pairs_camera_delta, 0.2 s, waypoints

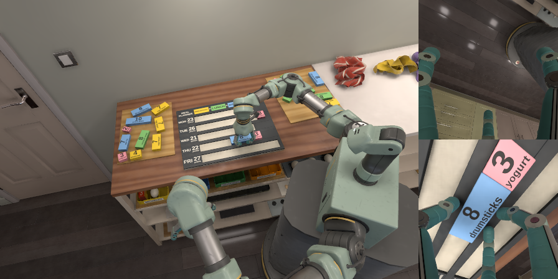R 165 5 1255, 11 59 80, 20 77 -60, 50, tips 0 -55 146, 19 12 146, -18 12 146. L -22 270 750, 10 61 79, 40 -75 53, 142, tips 0 82 147, 71 -41 147, -71 -41 147. Base. Camera 1041, -10 -61 -79

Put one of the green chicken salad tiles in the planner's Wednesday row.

R: position x=+0 y=-4 z=-6 rotation rx=-0.6 ry=+0.0 rz=+0.1 grip=-3 thumb thumb_x=+0 thumb_y=+2 thumb_z=+0 index index_x=+0 index_y=-1 index_z=+1 middle middle_x=+1 middle_y=-1 middle_z=+0 | L: position x=+0 y=-1 z=+0 rotation rx=+0.0 ry=+0.0 rz=+0.0 | base forward=+0 left=+0 turn_left=+0.0
